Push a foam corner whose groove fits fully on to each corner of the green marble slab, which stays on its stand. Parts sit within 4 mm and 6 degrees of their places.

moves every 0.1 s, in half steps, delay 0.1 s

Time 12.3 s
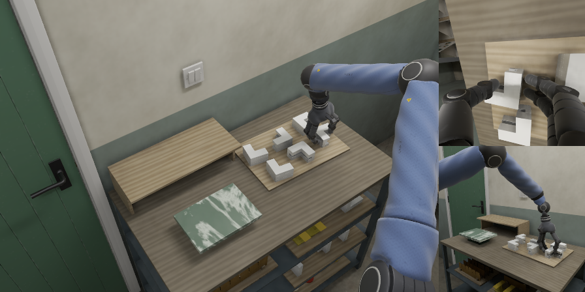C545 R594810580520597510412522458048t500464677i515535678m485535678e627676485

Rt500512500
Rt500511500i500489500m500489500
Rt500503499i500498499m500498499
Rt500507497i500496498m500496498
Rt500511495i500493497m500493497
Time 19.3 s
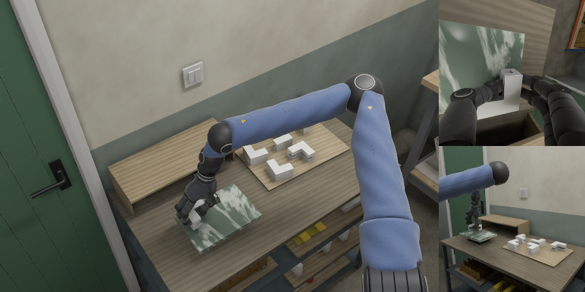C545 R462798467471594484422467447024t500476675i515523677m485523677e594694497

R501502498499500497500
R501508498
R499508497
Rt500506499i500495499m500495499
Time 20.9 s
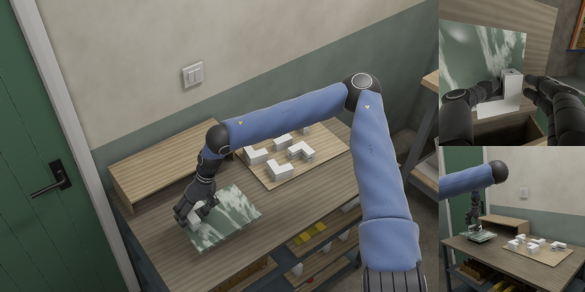C545 R462800467472595484421468447049t500463676i515535678m485535678e592693497

R498474496514500478500e423422469
R498476496517500473500e401414458
R498480496519500469500e389410448
R499480494520500468500e381414438
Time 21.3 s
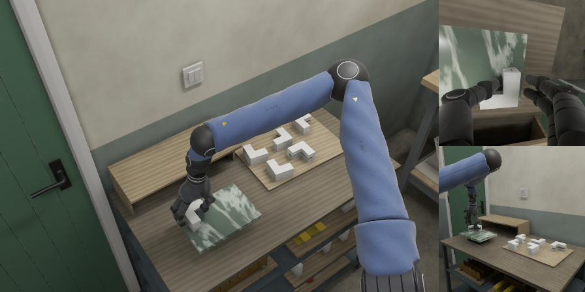C545 R462796467487599493418486445049t500463676i515535678m485535678e576676490

R499484494519500469500
R498486496518500471500
R499488497516500474500
R500492496512500481500
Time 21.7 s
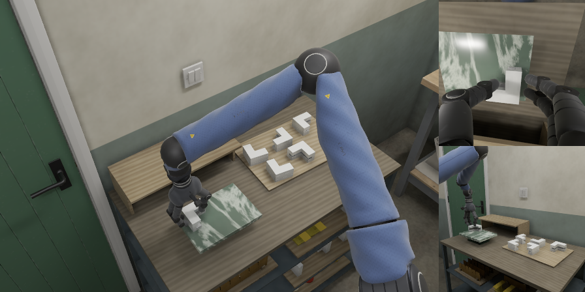C545 R462794467510599507417513445049t500463676i515535678m485535678e551659476

R502494497
hold
hold
R501496498503498499500
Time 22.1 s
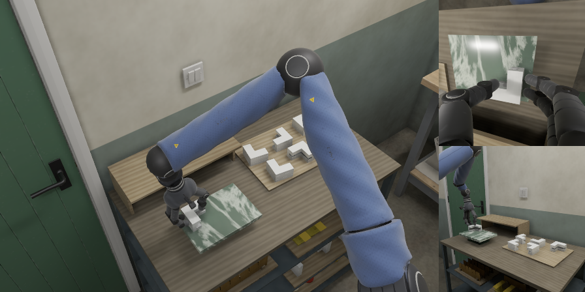C545 R462793467519598512419522446049t500463676i515535678m485535678e543655471

hold
R500496496500500500500
R502498497
R502504497
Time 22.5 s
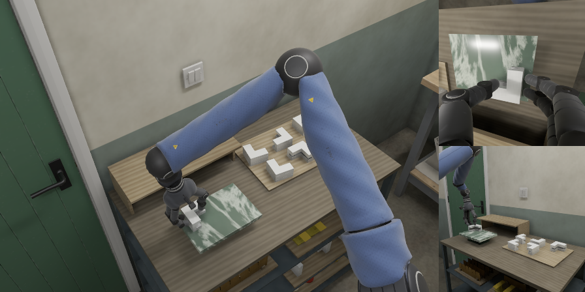C545 R462793467519597513419523445049t500463676i515535678m485535678e542655470

R502508497
R500512496
R499512497
R501510498
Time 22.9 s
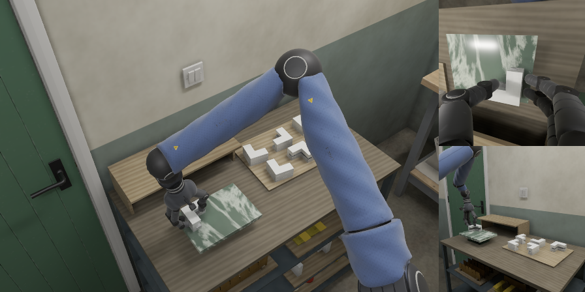C545 R462795466519597512419523446049t500463676i515535678m485535678e541656471

R502506497
hold
hold
R501496498t500503500i500497500m500497500
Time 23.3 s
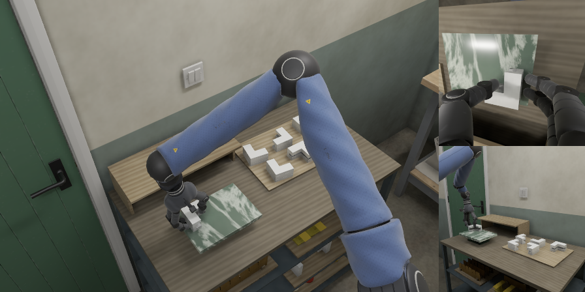C545 R462797466519597512419523446049t500463676i515535678m485535678e540657471

Rt500511500i500489500m500489500
Ri500489500m500489500
Rt500511500i500489500m500489500
Rt500501500i500499500m500499500
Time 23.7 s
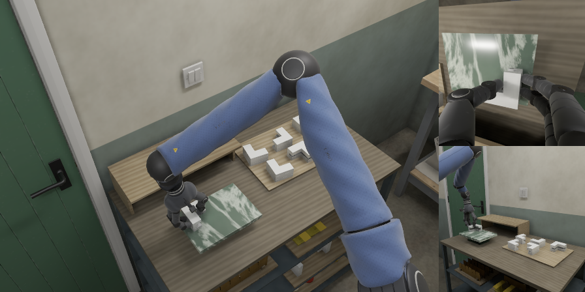C545 R462797467519597512419522446031t500472677i515526678m485526678e540657471

Rt500504499i500497499m500497499
Rt500509496i500494497m500494497
Rt500510496i500493497m500493497
Rt500512497i500491498m500491498
Rt500511497i500491498m500491498
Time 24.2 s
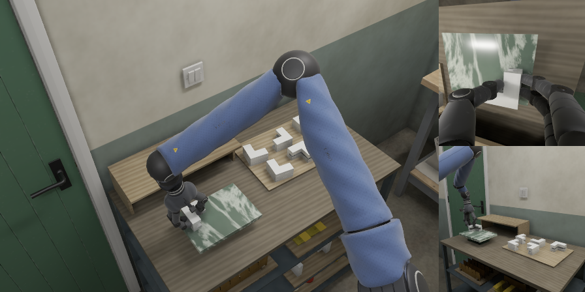C545 R462797467519597512419522446030t500473676i515526677m485526677e540657471

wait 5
R502498497
hold
hold
R494486499
R481476500
R455478505
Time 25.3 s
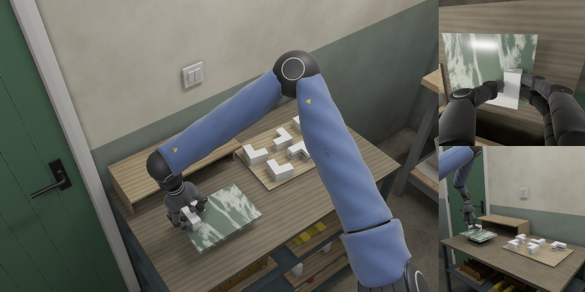C545 R461796467519597512419522446030t500474676i515526678m485526678e539656470

R430490511497502501500
R415500516
R417506517
R435518509
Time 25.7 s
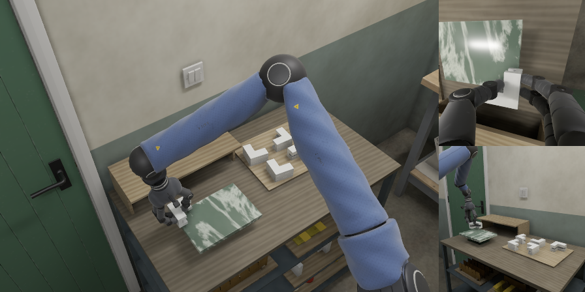C545 R445795470519598511419522446030t500474676i515526678m485526678e525658463

R460532504
R482536503
R497530501
R504516498
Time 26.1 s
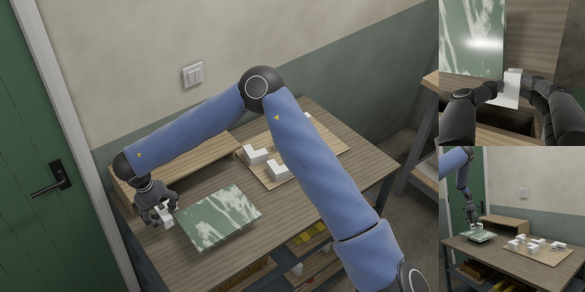C545 R437802471519598511419522446030t500474676i515526678m485526678e518662462

hold
hold
hold
hold
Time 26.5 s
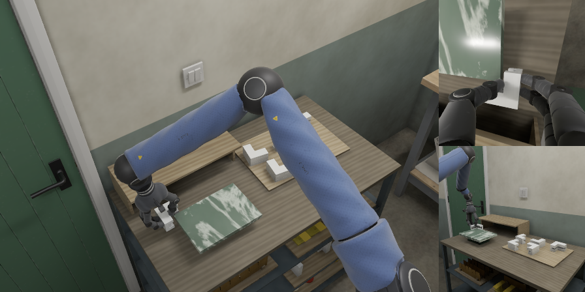C545 R437803471519598511419522446030t500474676i515526678m485526678e518663462

R504500498
R509502496
R512502496
R512500496
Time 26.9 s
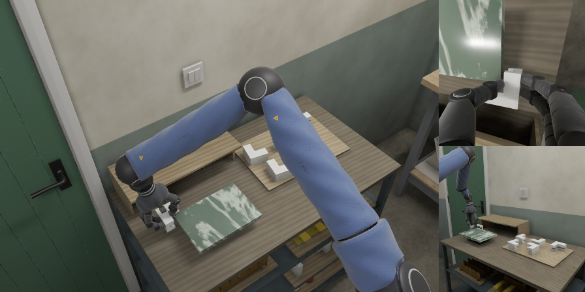C545 R438804471518598511419522446030t500474676i515526678m485526678e519663463

R512500496502502501500
R510502495
R510500495
R512498496
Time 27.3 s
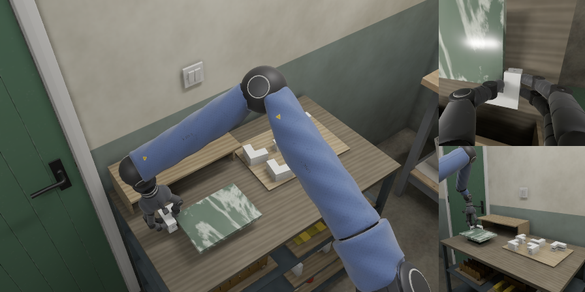C545 R440805470518598512418521447030t500474676i515526678m485526678e520663464

R514496497
R512496496
R512496496
R512496496
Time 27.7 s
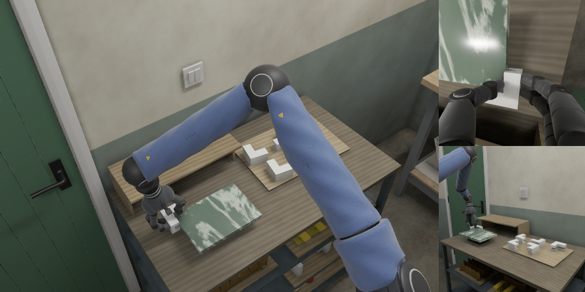C545 R442805470518598512418521447030t500474676i515526678m485526678e522663465

R512496496
R512496496
R514496497
R515496495
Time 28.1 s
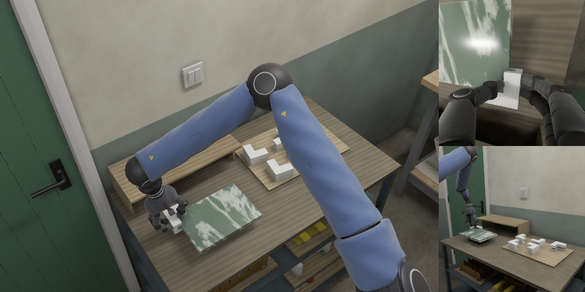C545 R445805470518598512418521447030t500474676i515526678m485526678e524662466

R513496494
R512496496
R512496496
R512496496
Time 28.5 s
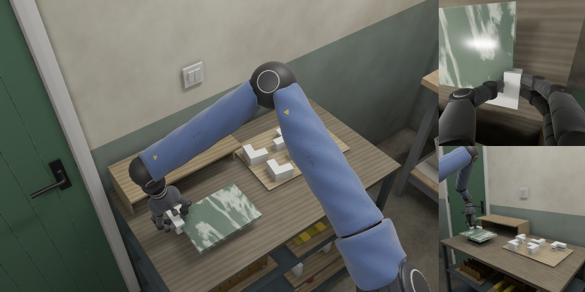C545 R447805469518598512418521447030t500474676i515526678m485526678e526662467

R512496496
R512496496
hold
hold
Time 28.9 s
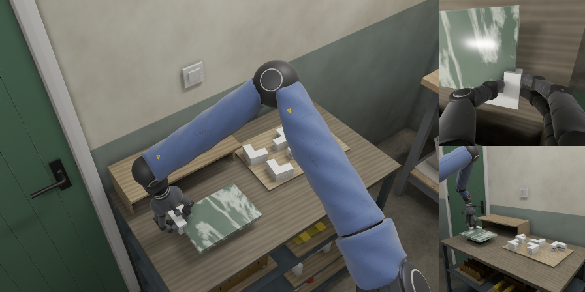C545 R449805469518598512418521446029t500474676i515526678m485526678e528662468

R502496497
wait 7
Rt500509497
Rt500504499i500496499m500496499
Rt500499500i500501500m500501500
Rt500498500i500502500m500502500
Rt500497500i500503500m500503500
Rt500497500i500504500m500504500
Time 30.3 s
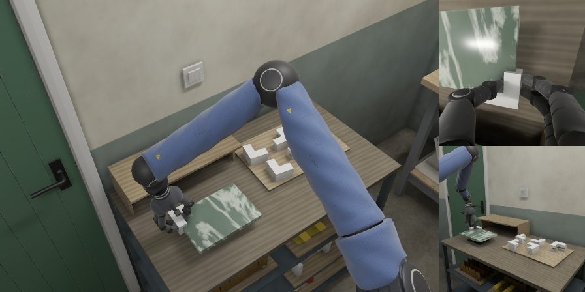C545 R449805469518598512418521447033t500472676i515528678m485528678e528662468

R501498498t500492500i500508500m500508500
Rt500490500i500509500m500509500
hold
Ri500504500
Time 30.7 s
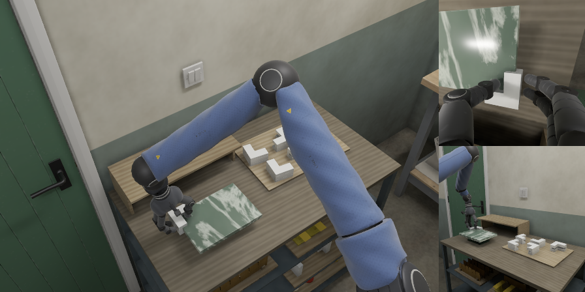C545 R449805469518598511418522447050t500463676i515536678m485536678e528662468

Rt500498500
R502482497
R505460496
R514442508500496500500
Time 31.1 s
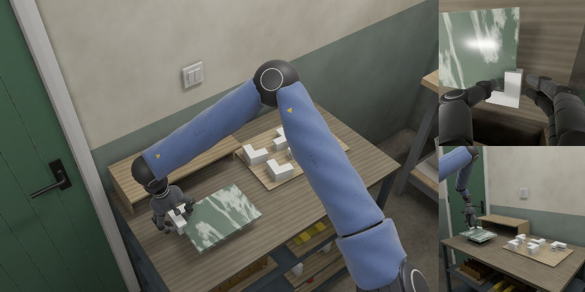C545 R449802469518598511418521447055t500460676i515538678m485538678e529660468

R527436528500490500500
R546448552500488500500
R560468567500486500500
R567482579500484500500
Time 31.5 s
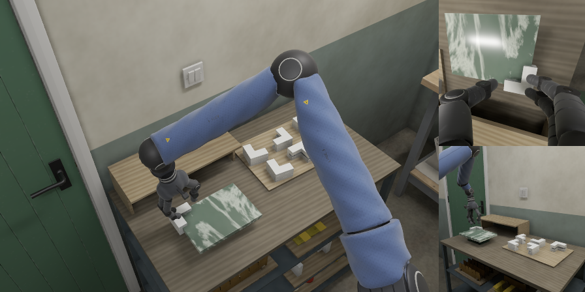C545 R457792477517598513422521441055t500460676i515538678m485538678e539655469

R568490580501484498500
R568494580501484498500
R568496580501484498500
R568498580503486499500
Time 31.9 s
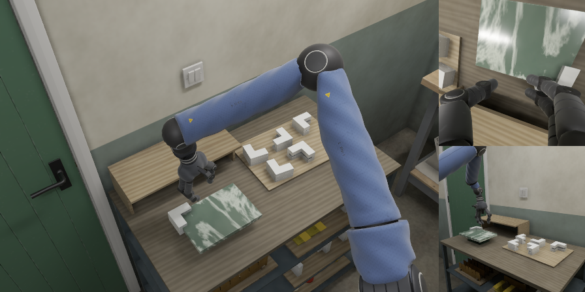C545 R471790495515598514430520431055t500460676i515538678m485538678e555656476

R568498580503486499500
R567498579503484499500
R568498580501484498500
R567496581501484498500
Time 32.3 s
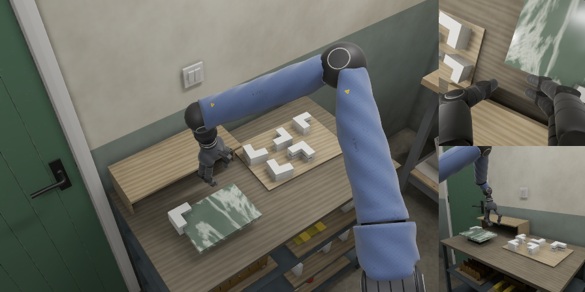C545 R486790514513598516439520424055t500460676i515538678m485538678e571658481

R566496580502484501500e552510511
R567498579502484501500
R568498580503484499500
R568502580503484499500
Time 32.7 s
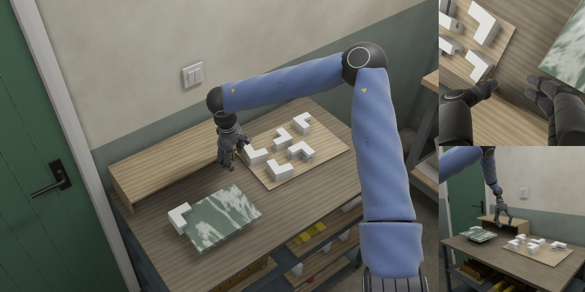C545 R501790532511598517448520417055t500460676i515538678m485538678e585660483

R566506580503486499500
R561514573501486498500
R554520561501488498500
R538526542503490499500
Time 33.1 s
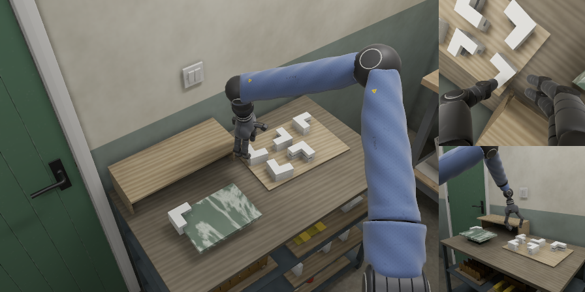C545 R515793549509598518458520411055t500460676i515538678m485538678e594663484

R521530520502494501500
R507522504502496501500
hold
hold
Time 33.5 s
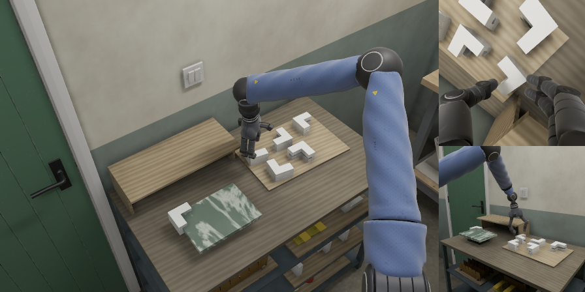C545 R519799554508598519462520410055t500460676i515538678m485538678e597667486

hold
hold
R503514502502502501500
R502530504503504499500e484526514
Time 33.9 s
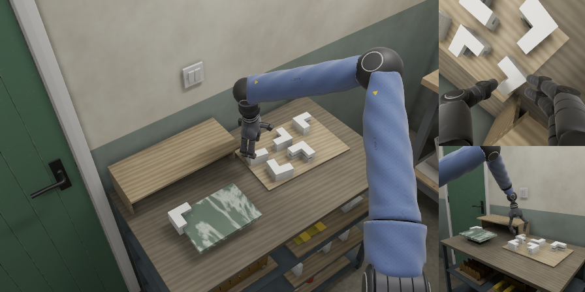C545 R519800554508598519461521410055t500460676i515538678m485538678e597667487

R503538502e482528515
R501536498
R502528497
R502518497
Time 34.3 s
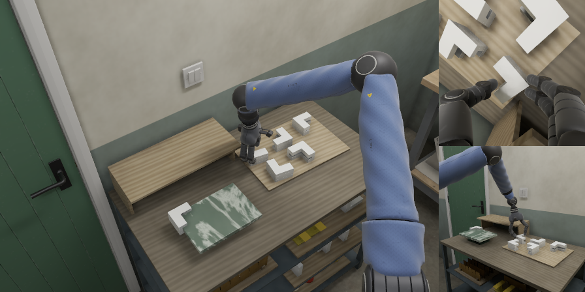C545 R519808555509598520460522411055t500460676i515538678m485538678e595671488

R502506497
hold
hold
Rt500504500i500496500m500496500
Rt500511500i500488500m500488500
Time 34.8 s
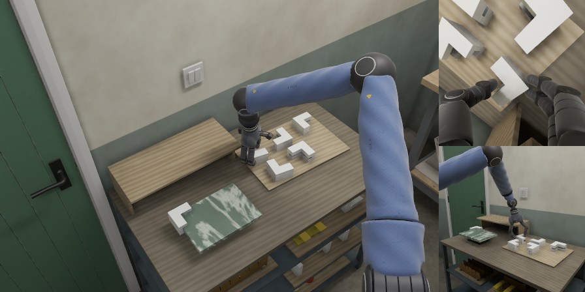C545 R519810555509598520460522411055t500460676i515538678m485538678e595672489

Rt500511500i500488500m500488500
Rt500511500i500488500m500488500
Rt500501499i500499499m500499499
Rt500506498i500497498m500497498
Rt500510496i500493497m500494497
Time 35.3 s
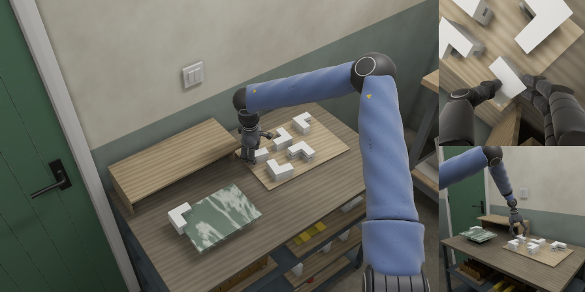C545 R519810555509598520460522411039t500468677i515529679m485530679e595672489

Rt500512497i500492498m500492498
Ri500491498m500491498
hold
Rt500511497
Ri500491498
hold
R501492498
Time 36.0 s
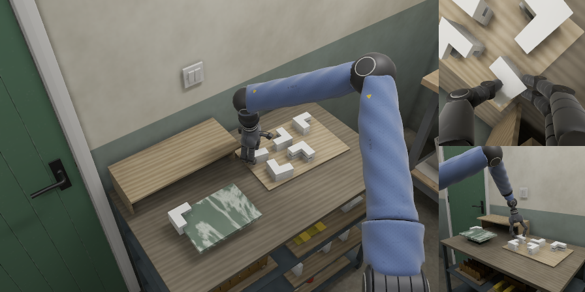C545 R519810555509598520460522411037t500470676i515529678m485529678e595672489

R501474498
R502450497
R501424494500498500500
R501406487
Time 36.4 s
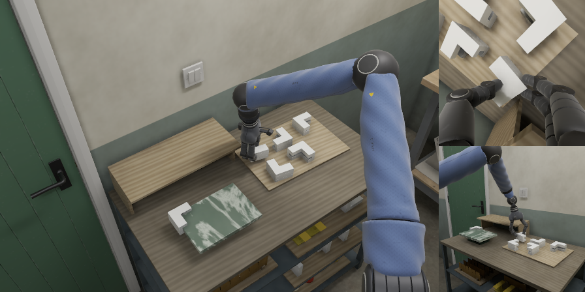C545 R519801555509598520461522411037t500470676i515529678m485529678e596667486

R503404464500498500500
R505412442500496500500e520448468
R508426423498496499500e524452468
R507440408498496499500e528460470
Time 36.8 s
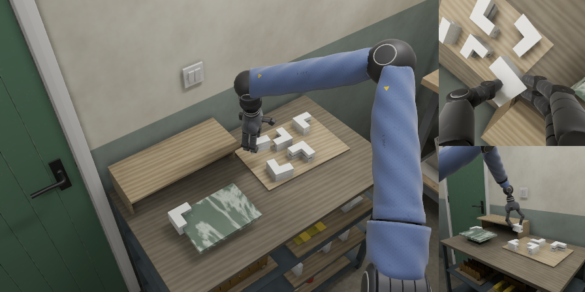C545 R520784546508598521463522410037t500470676i515529678m485529678e601657481

R507456401498496499500e527470475
R506466395498496499500e525474478
R501472395498496499500
R498478393498496499500
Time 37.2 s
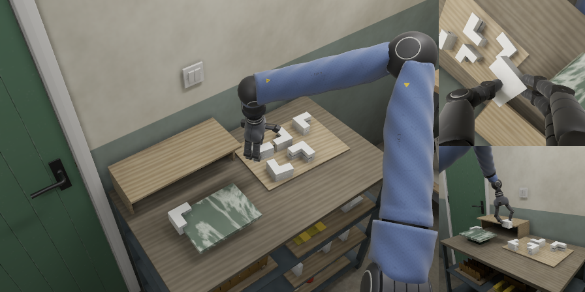C545 R521775521507598521466522409037t500470676i515529678m485529678e610647472

R495482391498496499500
R488486389497496501500
R483490391497496501500e491490492
R477492392498496499500
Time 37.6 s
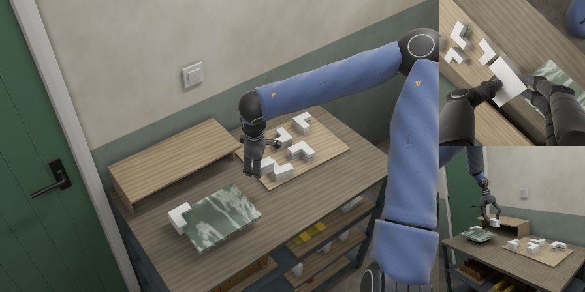C545 R518772501506598521468522408037t500470676i515529678m485529678e612644469

R469494394497496498500
R464498395496496500500
R456500400497496501500
R449500403497496501500e436488498
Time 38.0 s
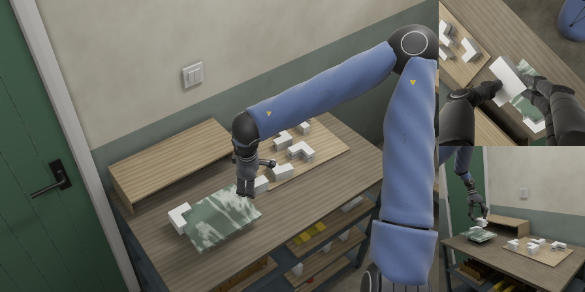C545 R511772478507598521471522407037t500470676i515529678m485529678e605640467

R443502406497496501500e424486493
R439506408497496501500e418488492
R433510411497496501500e417512510
R429512416496496502500e413528519
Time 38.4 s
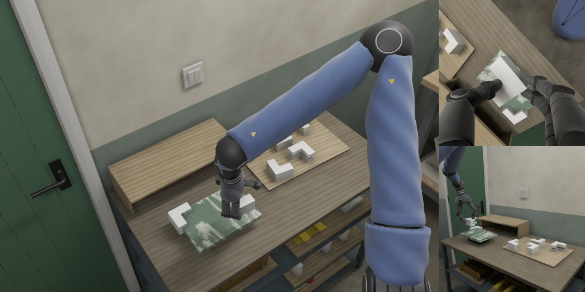C545 R496773456507597521475522406037t500470676i515529678m485529678e582636464

R428518423496496502500e407518506
R424522425499496502500e398502486
R423530427499496502500e394504477
R425538430498496503500e396510478
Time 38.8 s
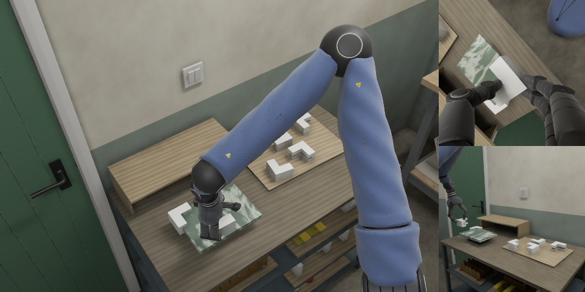C545 R480779440506598521478522405037t500470676i515529678m485529678e559636460

R435554438496496502500e397522484
R444568449496496502500e403538494
R463576468498496503500e425568527
R483574485e451594557
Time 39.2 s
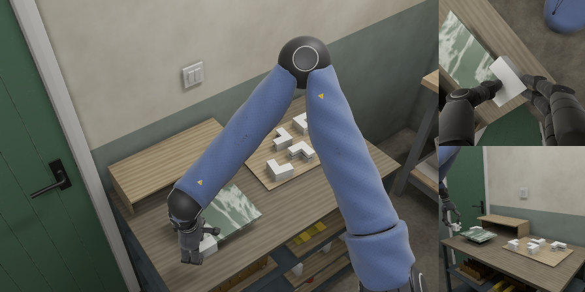C545 R467793430506598521480522404037t500470676i515529678m485529678e538642458

R496560495499498502500e471592562
R501542498e485576552
R500520496499500502500e494544532
Re501518514
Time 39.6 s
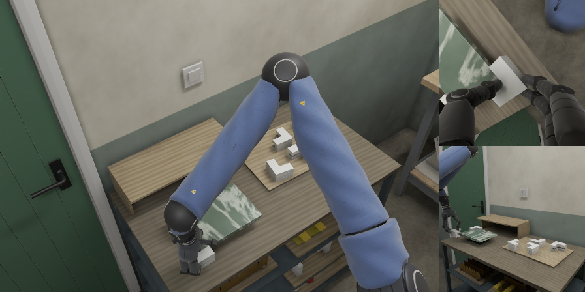C545 R467803429505598520481520404037t500470676i515529678m485529678e533657467

hold
hold
hold
hold
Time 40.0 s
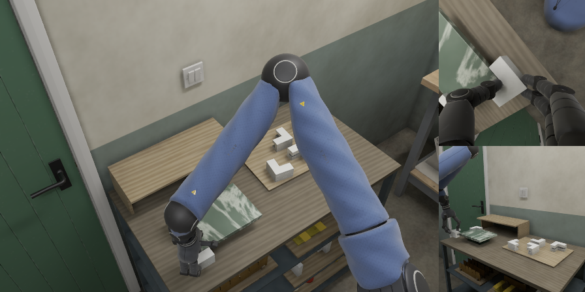C545 R467803429505598520481520404037t500470676i515529678m485529678e533657468

R503498499
R503498499
hold
hold
R502498501
